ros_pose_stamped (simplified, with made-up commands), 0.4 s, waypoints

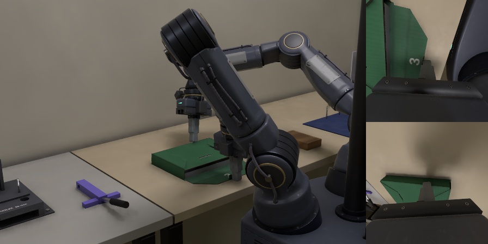R 511 65 43, -26 25 -93, -1 -97 -26, 0. L 258 119 13, -1 -10 -100, -99 -10 2, 0. Base. Camera -637 997 551, 75 -59 -29, -62 -79 -2
right_pose: {position: {x: 0.5109, y: 0.0645, z: 0.0430}, orientation: {x: -0.983, y: -0.013, z: 0.129, w: 0.130}}
right_gripper: {position: 0.0000}
left_pose: {position: {x: 0.2580, y: 0.1195, z: 0.0130}, orientation: {x: 0.742, y: -0.669, z: 0.029, w: 0.039}}
left_gripper: {position: 0.0000}
base: {forward: 0.0000, left: 0.0000, turn_left: 0.000}

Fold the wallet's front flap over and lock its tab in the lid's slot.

right_pose: {position: {x: 0.5100, y: 0.0645, z: 0.0350}, orientation: {x: -0.984, y: -0.015, z: 0.126, w: 0.127}}
left_pose: {position: {x: 0.2605, y: 0.1226, z: 0.0150}, orientation: {x: 0.720, y: -0.671, z: 0.118, w: 0.128}}
base: {forward: 0.0002, left: -0.0001, turn_left: 0.001}
